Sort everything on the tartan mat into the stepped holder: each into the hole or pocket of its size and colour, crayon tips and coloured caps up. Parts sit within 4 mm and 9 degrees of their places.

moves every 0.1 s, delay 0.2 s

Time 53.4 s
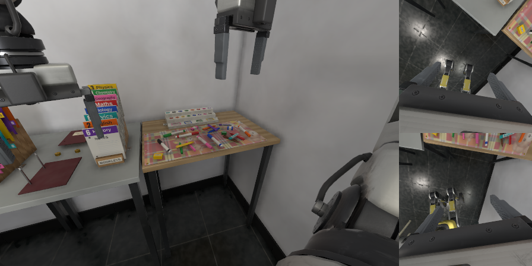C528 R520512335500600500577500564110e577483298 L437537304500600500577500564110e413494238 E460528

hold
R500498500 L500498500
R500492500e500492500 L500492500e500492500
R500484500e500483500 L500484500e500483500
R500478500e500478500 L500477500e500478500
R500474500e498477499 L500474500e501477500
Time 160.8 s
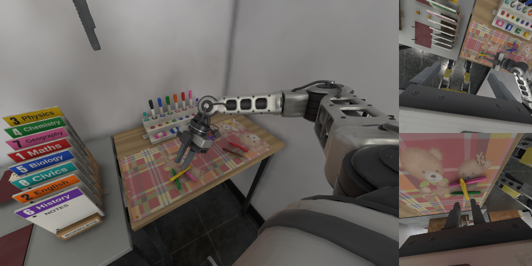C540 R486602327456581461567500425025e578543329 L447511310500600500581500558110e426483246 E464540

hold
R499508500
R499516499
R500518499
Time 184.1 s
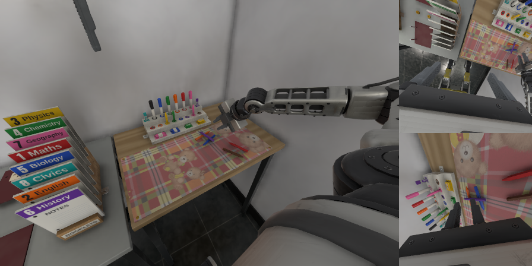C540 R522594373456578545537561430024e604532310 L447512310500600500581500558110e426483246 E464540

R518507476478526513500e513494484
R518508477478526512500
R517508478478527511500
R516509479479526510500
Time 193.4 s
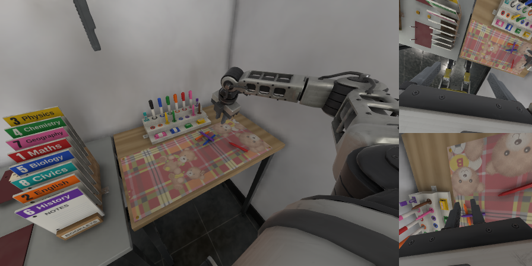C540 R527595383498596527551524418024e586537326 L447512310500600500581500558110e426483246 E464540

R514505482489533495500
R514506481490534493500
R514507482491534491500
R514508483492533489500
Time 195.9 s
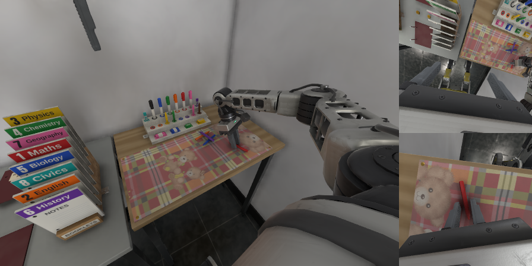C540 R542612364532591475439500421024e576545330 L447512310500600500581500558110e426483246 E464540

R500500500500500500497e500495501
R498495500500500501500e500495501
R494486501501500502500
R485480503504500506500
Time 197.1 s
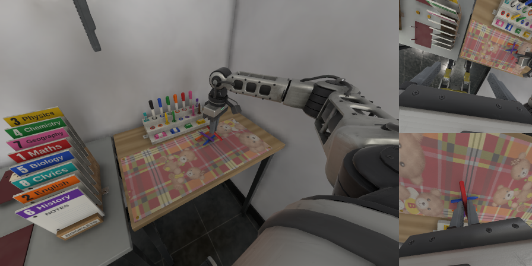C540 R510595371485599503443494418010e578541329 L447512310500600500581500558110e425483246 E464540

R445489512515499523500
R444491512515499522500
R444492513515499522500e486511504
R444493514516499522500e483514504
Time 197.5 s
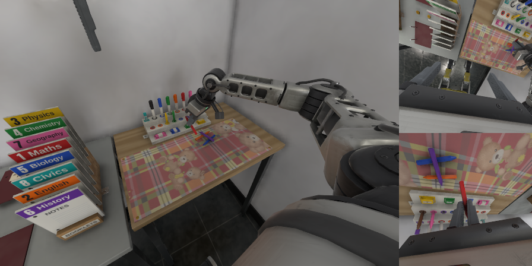C540 R486590376453585524447495415010e575545330 L447512310500600500581500558110e426483246 E464540

R445495514517499522500e479520503
R448498512515499521500e476524501
R455501511513500518500
R466505509510500512500
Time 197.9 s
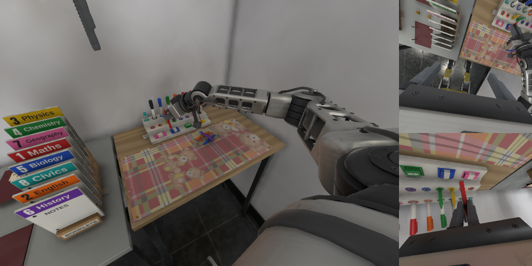C540 R462586382429558540450498413010e566552332 L447511310500600500581500558110e426483246 E464540

R477509507505500506500
R487509505
R495508502501501501500
R500506500
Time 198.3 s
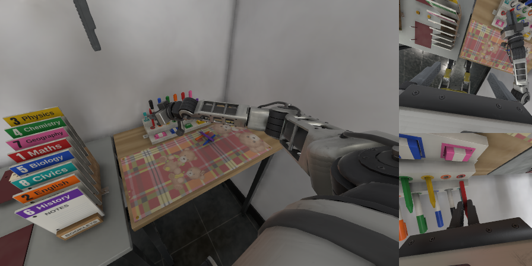C540 R448589385421541545451500413010e557559331 L447512310500600500581500558110e426483246 E464540

hold
hold
hold
R500501501
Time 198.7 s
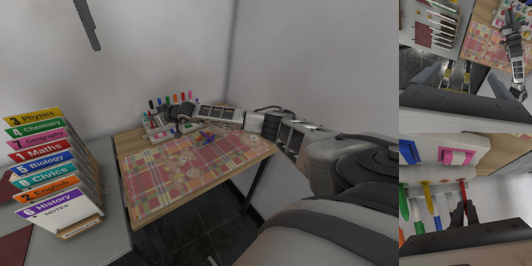C540 R448590385421541546450500413010e557561331 L447512310500600500581500558110e426483246 E464540

R499502501
R499503500
R500505500
R500508500
R500511500
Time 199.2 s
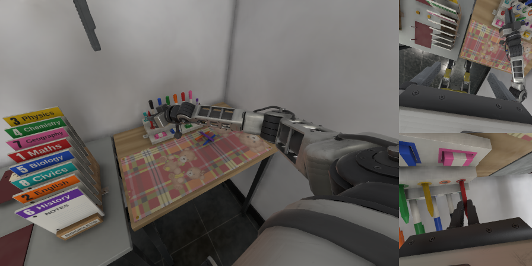C540 R447591385421540546450500413010e556562330 L447512310500600500581500558110e426483246 E464540

R499512500
R500510500
R500509500
R500508500
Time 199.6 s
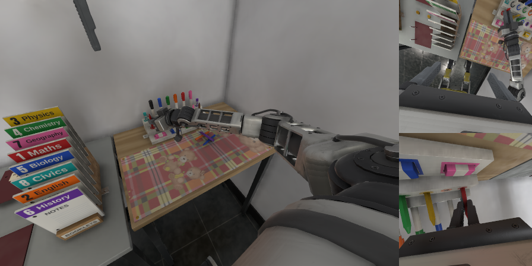C540 R447597385421541546450500413010e555564330 L447512310500600500581500558110e426483246 E464540

R500505500
hold
hold
R500500500500500500514
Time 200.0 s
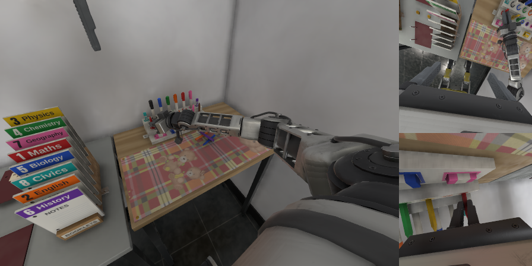C540 R447598385421540546450500413010e555565329 L447512310500600500581500558110e426483246 E464540

hold
R500500500
hold
R505497498499500499500
R513493494498500498500
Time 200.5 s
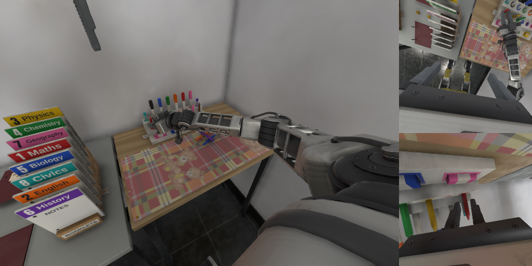C540 R447598385421540546450500413024e555565329 L447512310500600500581500558110e426483246 E464540

R523490492495500495500e523479505
R532491491489500489500e525466508
R540493493483501482500
R545496492479501477500
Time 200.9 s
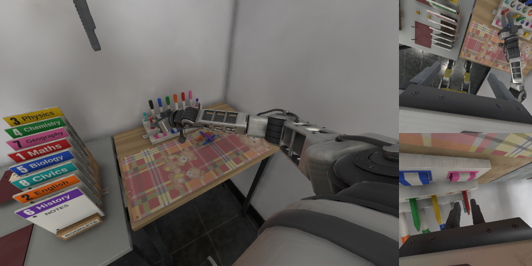C540 R455595383424548543450498414024e564557331 L447512310500600500581500558110e426483246 E464540

R546498492477501474500
R546500493476502473500
R545501495477503472500
R545503496478504471500
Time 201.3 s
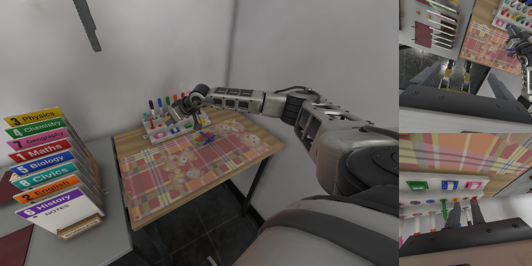C540 R474594380447581525445490417024e567545333 L447512310500600500581500558110e425483246 E464540

R544504497478504470500
R543506497479504469500
R540507497481504470500
R535509498484504473500
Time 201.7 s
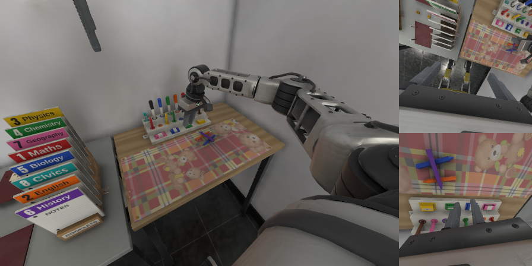C540 R496596378493600493435490425024e555540337 L447512310500600500581500558110e425483246 E464540

R528510498487503478500
R521512498491502483500
R515511499495501489500
R508510500498501495500
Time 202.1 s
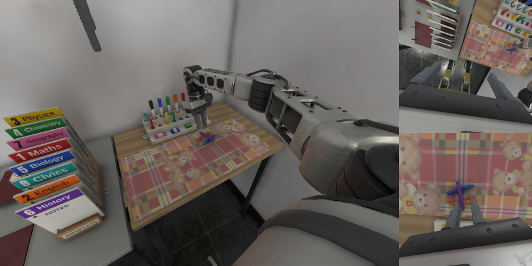C540 R507599377522594474430497429024e540541337 L447512310500600500581500558110e426483246 E464540

R503507500
hold
hold
hold
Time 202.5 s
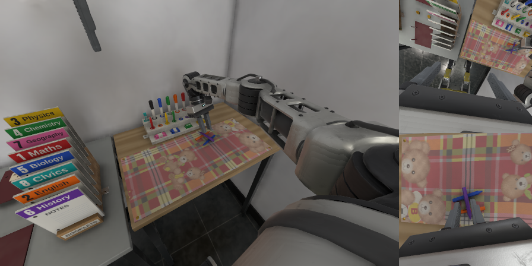C540 R510603377529591471429500430024e538542336 L447512310500600500581500558110e425483246 E464540

hold
R499508500
R499516499
R500517499
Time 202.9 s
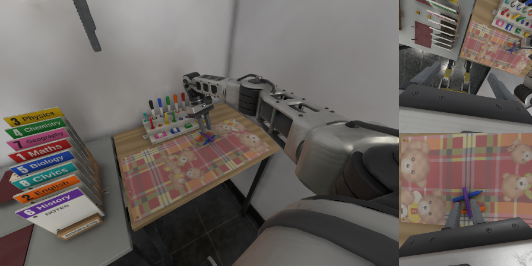C540 R510603377528591471429500430024e538543336 L447512310500600500581500558110e425483246 E464540

R500514500
R500508500
hold
hold
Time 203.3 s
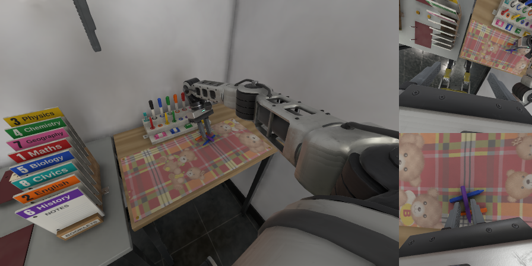C540 R510610377528591471429500430024e536546336 L447512310500600500581500558110e425483246 E464540

hold
R500500500500500500485
hold
hold
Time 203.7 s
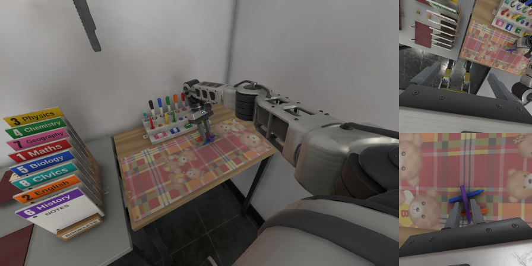C540 R510610377528591471429500430015e536546336 L447512310500600500581500558110e425483246 E464540

hold
R500498500
R499491501501500501497
R497483504503500503506
R494478508508500508500
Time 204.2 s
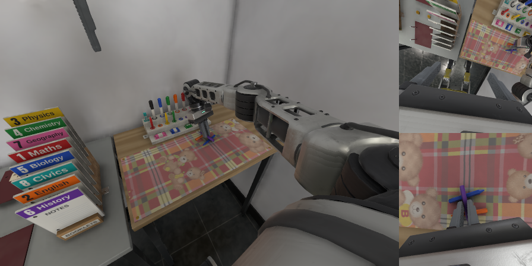C540 R510610377528591471429500430010e537545336 L447512310500600500581500558110e425483246 E464540

R491477512514500514500
R489479515518500519500
R487480518521500522500
R485483520523500523500
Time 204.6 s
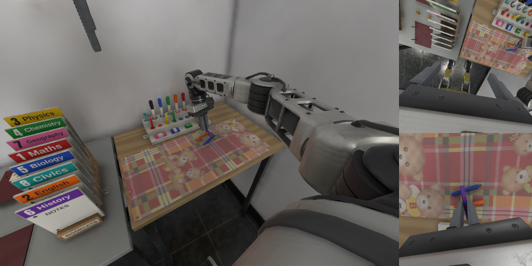C540 R507600381514598486429500430010e553540337 L447512310500600500581500558110e426483246 E464540

R484486520523500524500
R484488520523499524500
R484489521523499523500
R483491522523500523500
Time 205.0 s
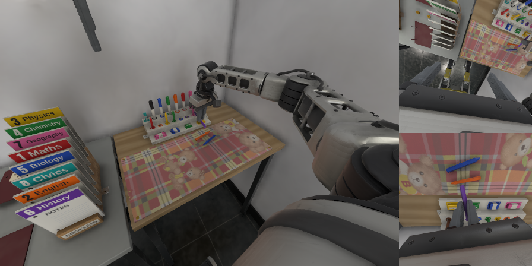C540 R501593390479596520429499430010e571540333 L447512310500600500581500558110e425483246 E464540

R483493522523500523500
R483495522524500523500
R484497522523500522500
R485500518518500518500
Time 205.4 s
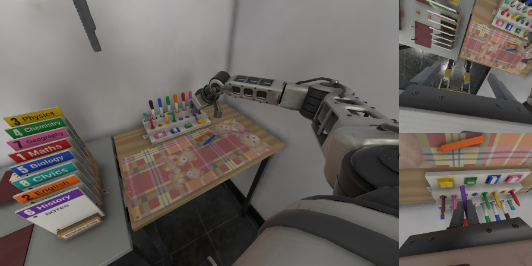C540 R493589400447566553429500430010e579544328 L447512310500600500581500558110e425483246 E464540

R488504513513500513500
R490507510507500507500
R493509508503500503500
R496508505502500501500
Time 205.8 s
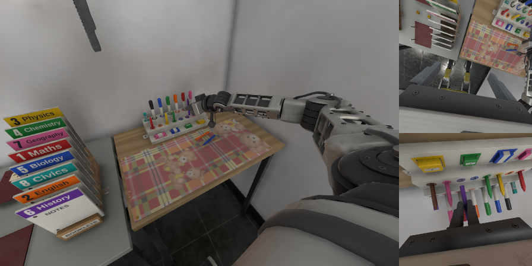C540 R488590406436543564429500429010e578552327 L447512310500600500581500558110e425483246 E464540

R499507501
hold
R500501500
hold
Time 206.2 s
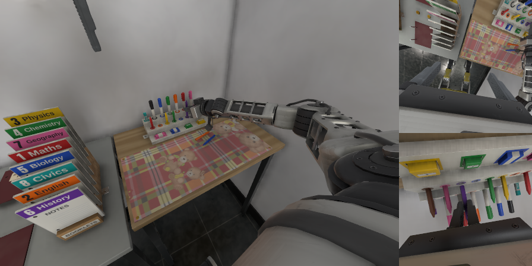C540 R486593408435540565429500429010e576555327 L447512310500600500581500558110e426483246 E464540

hold
R500501500
hold
R500503500
R500504500
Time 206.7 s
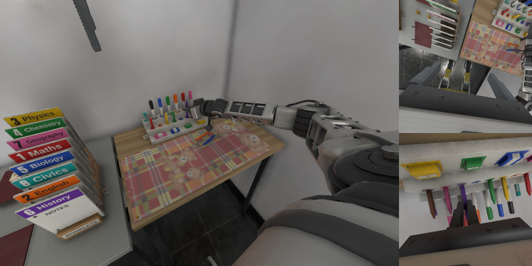C540 R486593408435540565429500429010e576555327 L447512310500600500581500558110e425483246 E464540

R500507500
R500510500
R500511500
R501510500
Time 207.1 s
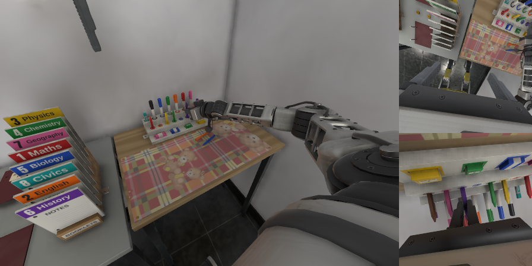C540 R486596408435541565429500429010e575556327 L447512310500600500581500558110e425483246 E464540

R500510500
R500508500
R500504500
hold
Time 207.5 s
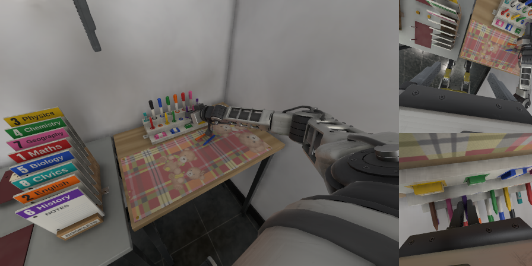C540 R486601408435540565429500429010e574559326 L447512310500600500581500558110e425483246 E464540

hold
R500500500500500500514
hold
hold
hold
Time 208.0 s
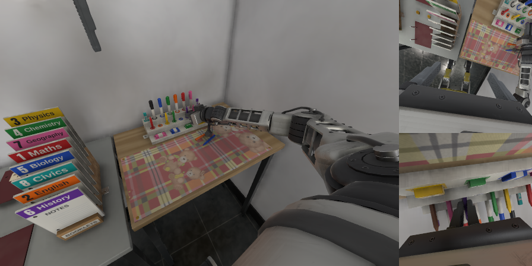C540 R486601408435540565429500429024e574559326 L447512310500600500581500558110e425483246 E464540

R501500499
R506496494500500498500
R512491487502499494500
R515490481505497486500
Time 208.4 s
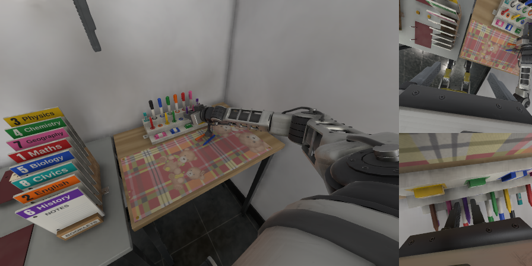C540 R487601407435541565429500429024e576559326 L447512310500600500581500558110e425483246 E464540

R516492478507496477500
R516494478508494470500
R515496478508492466500
R513498479506490465500
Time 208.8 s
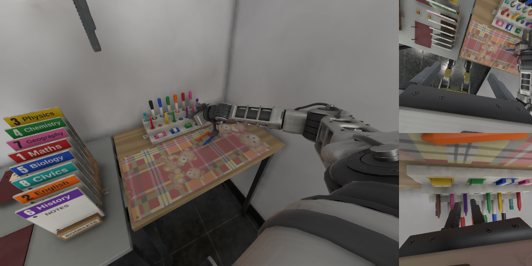C540 R493597399445551566436524427024e583552324 L447512310500600500581500558110e425483246 E464540

R512499480505489464500e497486506
R512500481503487464500e494488507
R511501481501486465500e489492508
R510502481498485466500
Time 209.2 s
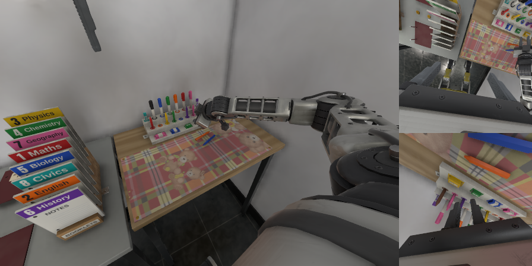C540 R499596390467569565471558424024e583546326 L447512310500600500581500558110e426483246 E464540

R510503481496485466500
R510504482495484466500
R509505483493482467500
R509505483490482469500
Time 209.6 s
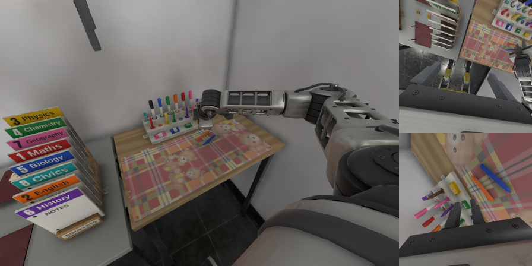C540 R504597380496582557526556421024e576544330 L447512310500600500581500558110e426483246 E464540

R509506483489482470500
R508508485488483473500
R506509488488486477500
R505509490490489483500
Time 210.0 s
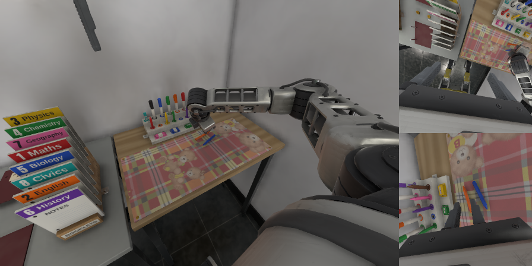C540 R508599374518587547562527427024e567543334 L447512310500600500581500558110e426483246 E464540

R504511492493492488500
R503511495496496494500
R502509498498498498500
R501505499
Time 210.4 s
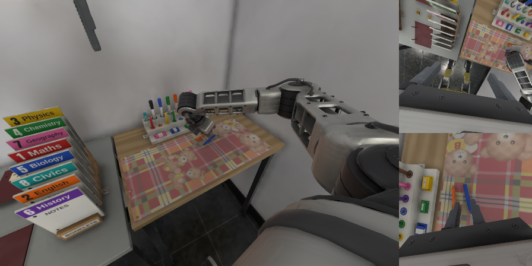C540 R510604370532587539576501436024e562544335 L447512310500600500581500558110e426483246 E464540

hold
hold
hold
R499508500
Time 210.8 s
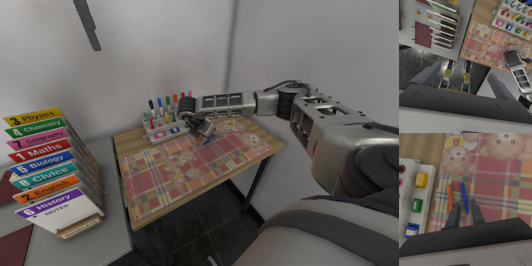C540 R510605370532587538577500436024e563544335 L447512310500600500581500558110e426483246 E464540

R498515500
R499517500
R500514500
R500508500
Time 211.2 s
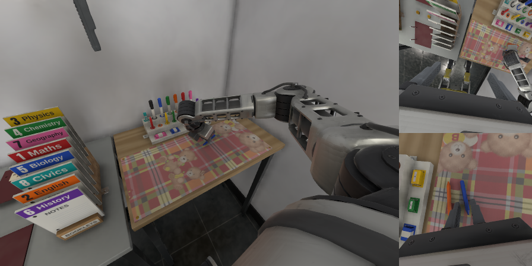C540 R510610370532587538577500436024e561546334 L447512310500600500581500558110e426483246 E464540

hold
hold
R500500500500500500485
hold
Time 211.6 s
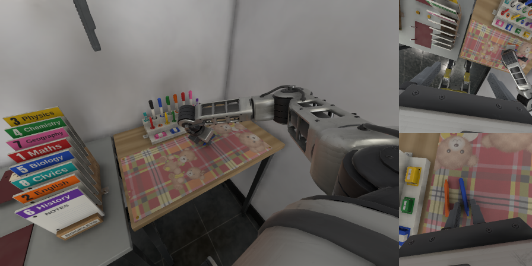C540 R510612370532587538577500436024e561547334 L447512310500600500581500558110e426483246 E464540

hold
R500500499500500500497
R500498500
R499491501501501501500
R497482503502503504500
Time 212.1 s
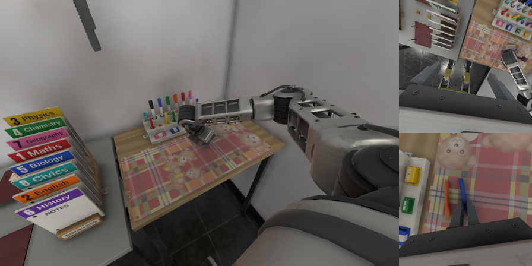C540 R510612369532587539577500436010e561547334 L447512310500600500581500558110e426483246 E464540

R494478507506507510500
R491477511509512516500
R488479513511516522500
R487480515511517525500
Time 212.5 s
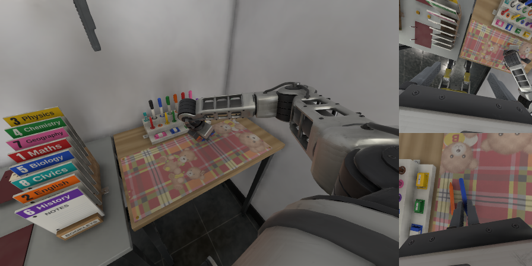C540 R508605372525587542571513431010e564544334 L447512310500600500581500558110e426483246 E464540

R486482515510517527500
R485484516508517528500
R485486516506517528500
R485487516505517528500
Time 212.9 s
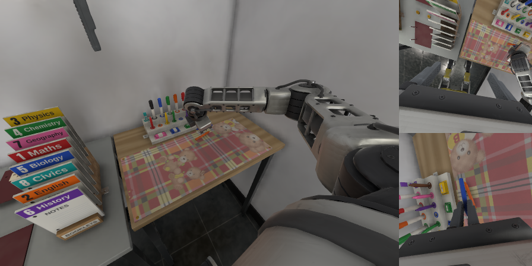C540 R501595379501585552535549420010e571544332 L447512310500600500581500558110e426483246 E464540

R485487517503516529500e510500496
R485489517502515530500e509501496
R485490517500515530500e508503496
R485490517498514530500
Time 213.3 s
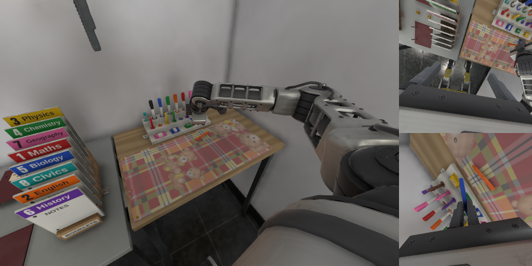C540 R495590385481579558496558419010e575545331 L447512310500600500581500558110e426483246 E464540

R484491517497513531500
R484493517495513531500
R484494517493511531500
R484495517493510530500
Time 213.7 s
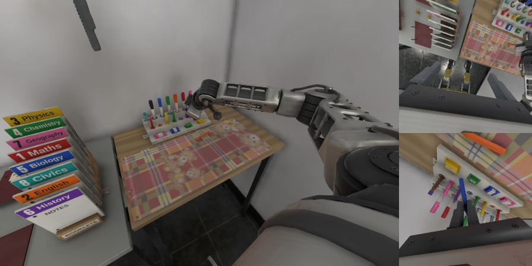C540 R488586393460568562454543422010e576548329 L447512310500600500581500558110e426483246 E464540

R485498516493508527500
R486501514493506522500
R489505512495504514500
R491507509498502507500
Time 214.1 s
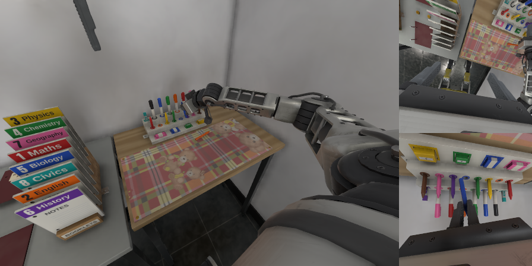C540 R482585400442553562432510428010e575553329 L447512310500600500581500558110e426483246 E464540

R496508504
R499506501
R500503500500500500500
hold
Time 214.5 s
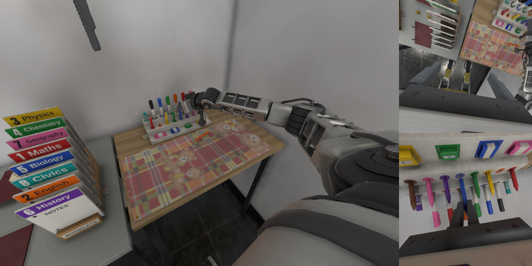C540 R479588403439550562429500429010e572555329 L447512310500600500581500558110e426483246 E464540

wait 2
R500501500
R500503500
R500505500
R500507500
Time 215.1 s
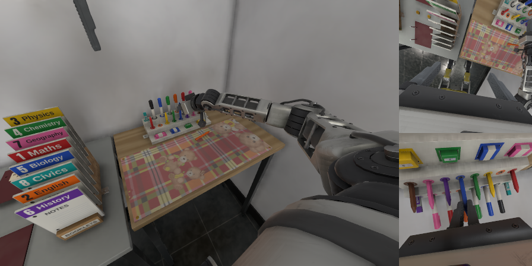C540 R479588403439550561429500429010e572556329 L447512310500600500581500558110e426483246 E464540

R500509500
R500511500
R500511500
R500509500
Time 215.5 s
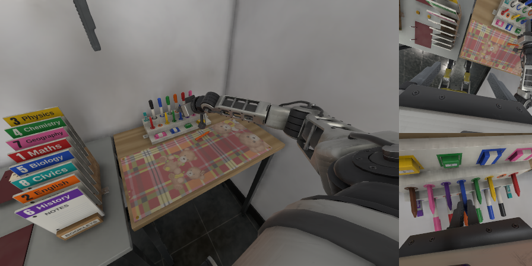C540 R479592403439550561429500429010e571557328 L447512310500600500581500558110e426483246 E464540

R500507500
R500504500
hold
R500500500
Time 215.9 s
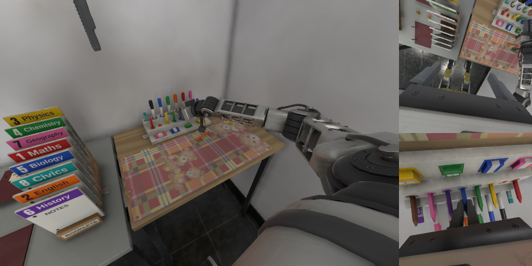C540 R479596403439550561429500429010e571559328 L447512310500600500581500558110e426483246 E464540

hold
R500500500500500500511
hold
hold
hold
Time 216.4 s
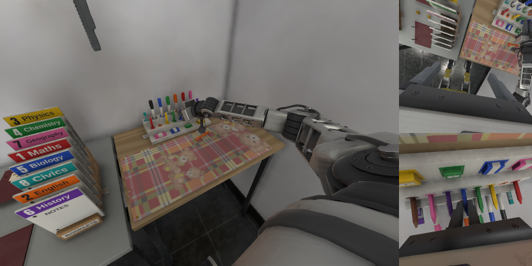C540 R479596403439550561429500429021e571559328 L447512310500600500581500558110e426483246 E464540

R501499499500499500500
R507495494500498499500
R513491489500497497500
R516490487499493493500
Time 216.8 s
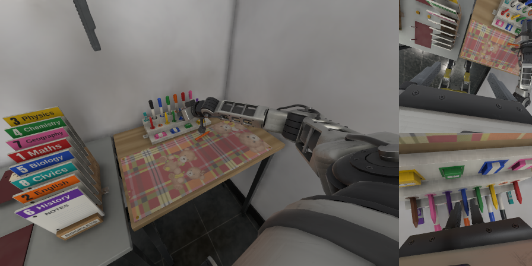C540 R479596403438550561430500429021e572558328 L447512310500600500581500558110e426483246 E464540

R517492486499488489500
R517496488499485487500
R516498489498483486500
R516500490498481486500
